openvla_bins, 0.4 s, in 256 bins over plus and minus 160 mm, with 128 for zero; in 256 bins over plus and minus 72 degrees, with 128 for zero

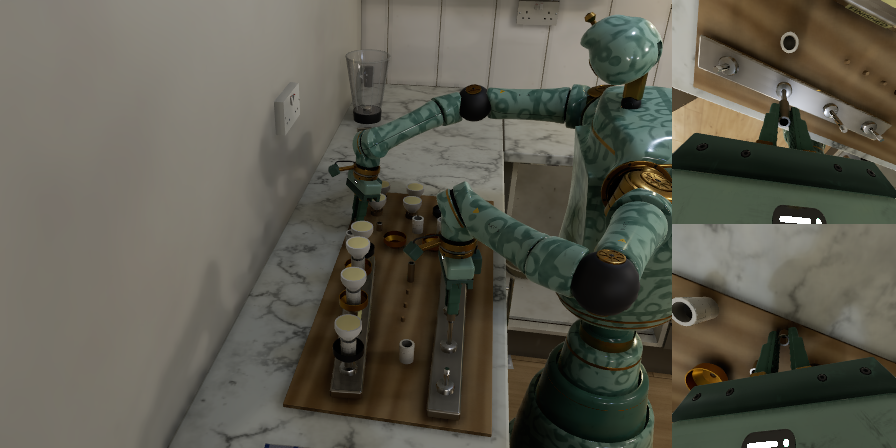R 58 -15 1769, -14 89 44, -39 -46 80, 15. L 219 151 1266, 2 86 50, 0 -50 87, 15. Base. Camera 1821, -1 -86 -51

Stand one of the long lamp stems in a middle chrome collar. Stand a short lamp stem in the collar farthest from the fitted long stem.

128 128 128 128 128 128 1 128 157 145 128 128 128 0 128 128 128
